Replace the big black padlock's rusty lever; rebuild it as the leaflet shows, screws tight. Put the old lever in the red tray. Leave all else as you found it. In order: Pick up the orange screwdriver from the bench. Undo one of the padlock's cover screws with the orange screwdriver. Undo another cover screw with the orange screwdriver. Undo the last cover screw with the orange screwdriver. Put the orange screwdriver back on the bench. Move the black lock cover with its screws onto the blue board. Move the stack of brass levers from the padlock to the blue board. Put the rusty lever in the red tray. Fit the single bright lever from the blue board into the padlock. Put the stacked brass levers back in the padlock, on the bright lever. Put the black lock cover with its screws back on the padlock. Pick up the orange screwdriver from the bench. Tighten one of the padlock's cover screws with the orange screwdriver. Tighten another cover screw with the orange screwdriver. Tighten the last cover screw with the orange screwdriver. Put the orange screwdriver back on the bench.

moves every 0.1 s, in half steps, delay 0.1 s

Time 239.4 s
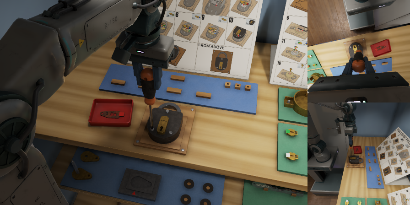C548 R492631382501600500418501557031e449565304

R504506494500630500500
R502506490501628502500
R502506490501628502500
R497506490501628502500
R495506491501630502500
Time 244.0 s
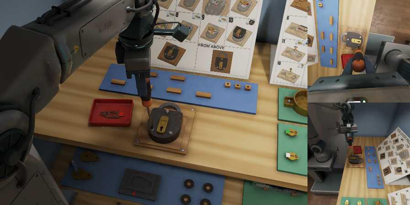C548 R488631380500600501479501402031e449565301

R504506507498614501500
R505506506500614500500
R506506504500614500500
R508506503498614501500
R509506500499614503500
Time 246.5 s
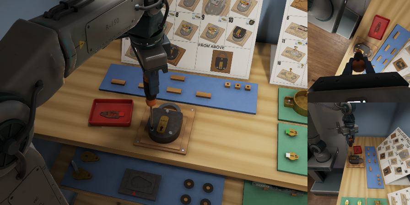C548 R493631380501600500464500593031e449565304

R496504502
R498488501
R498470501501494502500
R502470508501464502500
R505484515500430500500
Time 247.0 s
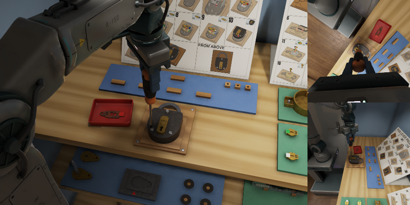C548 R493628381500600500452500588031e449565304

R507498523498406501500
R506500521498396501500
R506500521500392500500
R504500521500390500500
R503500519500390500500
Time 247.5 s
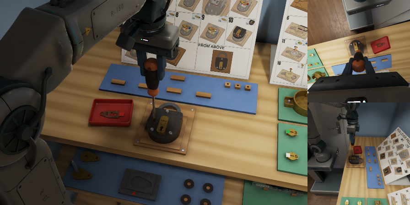C548 R494627386500600500402500522031e451565309

R506500517500390500500
R507500514500392500500
R506502512500392500500
R506502512500392500500
R507500510500390500500
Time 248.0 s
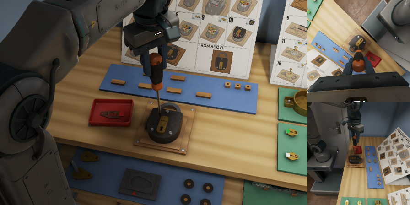C548 R495627390500600500426500432031e453565313

R510500511500390500500
R512500510498390501500
R513500509498392501500
R513500507500398500500
R509500504501434502500
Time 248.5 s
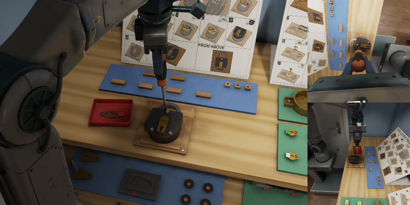C548 R498627393500600499513499401031e454566316

R504500503500472500500
hold
hold
R499504498
R500510500501500502500
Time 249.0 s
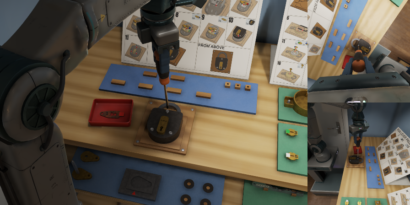C548 R499628393501600500533499406031e454566317

R500514500
R502516499
R502512499
R500508500
hold
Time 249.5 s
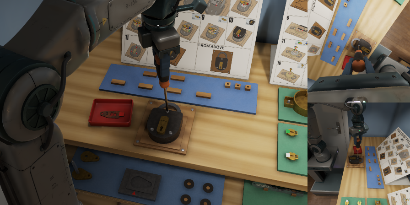C548 R499630393500600500533500406031e455566317

hold
hold
R500506504500550500500
R500506509500598500500
R501506511500624500500
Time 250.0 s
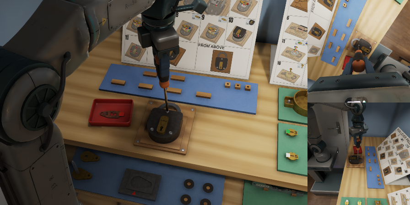C548 R499630394500600501512501401031e455566317

R503506510500628500500
R505506509500628500500
R506506508500628500500
R508506507498628501500
R509504504499628503500
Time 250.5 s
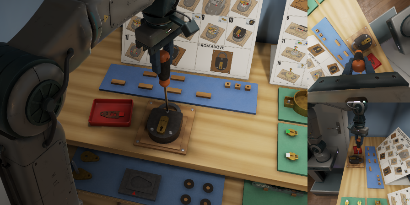C548 R500631396501600501417501444031e455566320

R510506502501628502500
R509506500500628500500
R508506498501628502500
R507506496499626503500
R506506495501626502500
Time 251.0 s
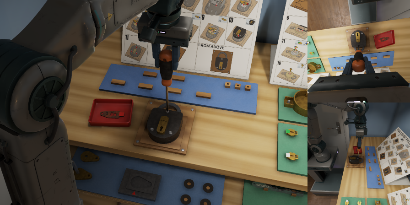C548 R503631396501600500413500550031e456566321

R505506493501628502500
R503506492501628502500
R500506491501628502500
R497506490501628502500
R495506491501628502500
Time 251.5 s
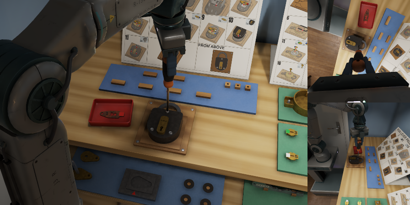C548 R504631394501600500506500600031e455566319

R494506492501628502500
R493506495501626502500
R491506496500626500500
R490504498500620500500
R493494499502580499500
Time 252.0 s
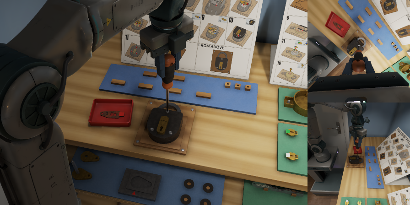C548 R502631392500600499592500540031e454566318

R498486501503526501500
R504486503503456501500
R508494503500406500500
R509502504500380500500
R508502507500374500500
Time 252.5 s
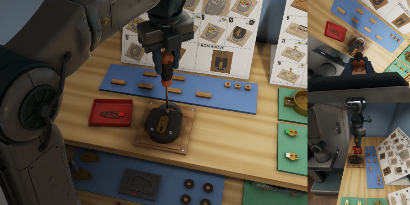C548 R503629392500600500583500556031e455566318

R506500508500374500500
R503498510500374500500
R501498511500374500500
R500500509500374500500
R496500511500374500500
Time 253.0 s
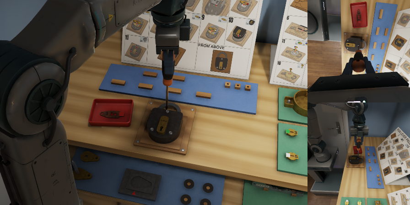C548 R504629394500600500487500599031e456566320

R494500510500374500500
R493498508500374500500
R491500505500374500500
R490500503500374500500
R489500501500372500500
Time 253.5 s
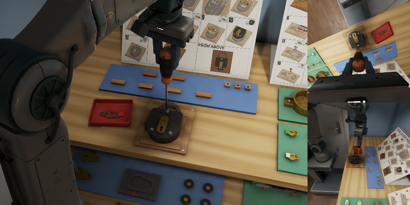C548 R502629396500600500405500533031e456566321

R491498500500372500500
R491498496500374500500
R490500494500374500500
R492500493500374500500
R494500492500374500500
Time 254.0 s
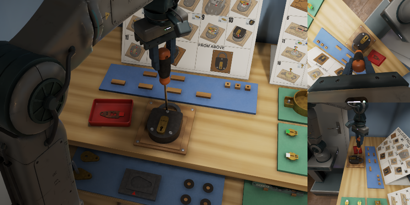C548 R499629396500600500429500429031e455566319

R497500490500374500500
R499498489500374500500
R500500491500382500500
R501508493500422500500
R501514497
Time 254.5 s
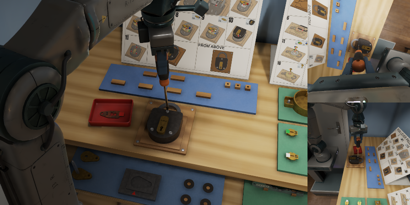C548 R499629393500600500527500404031e455566317

R500512500500494500500
R500508500
hold
hold
R500506504500550500500
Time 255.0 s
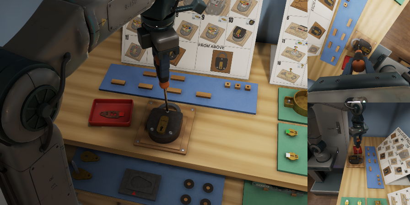C548 R499631393500600500533500406031e454566316

R500506509500600500500
R501506511500626500500
R504506512500628500500
R505504511500628500500
R506506508498628501500
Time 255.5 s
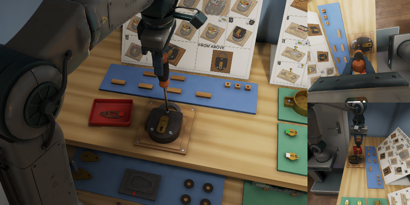C548 R499631395501600501449501414031e455566319

R508504507500628500500
R509504504501628502500
R510504502501628502500
R509506500501628502500
R508506498501630502500
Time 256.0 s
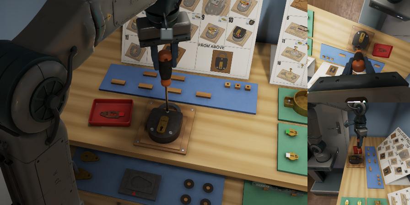C548 R502631396501600500400501507031e456566320

R507506496501630502500
R506506495501628502500
R505506493501628502500
R503506492501628502500
R500506491501628502500
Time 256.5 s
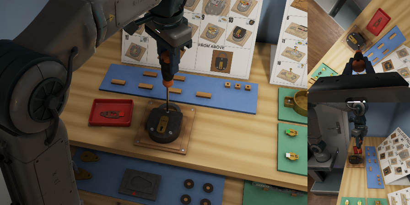C548 R504631395501600500462500593031e456566320

R498506492501628502500
R496506493501630502500
R495506494501630502500
R492506493503628501500
R491506496502628499500
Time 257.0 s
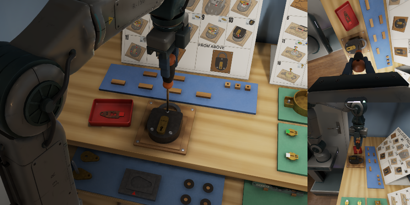C548 R503631392500600499566500575031e455566318

R490504498503620501500
R494494501501580502500
R498486501501526502500
R504486503502458499500
R506496504502406499500
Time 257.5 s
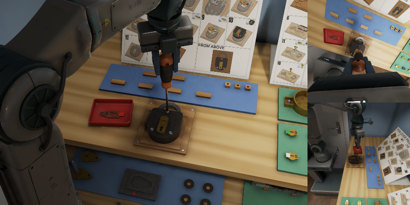C548 R502629392500600500598500521031e454566317

R507500505500380500500
R508500507498374501500
R506500508500374500500
R505500509500374500500
R501500511500374500500
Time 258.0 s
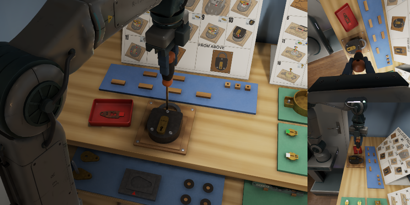C548 R503629393500600500531500595031e455566319

R501500511500374500500
R496500509500374500500
R493498508500374500500
R492498506500374500500
R494500505500374500500
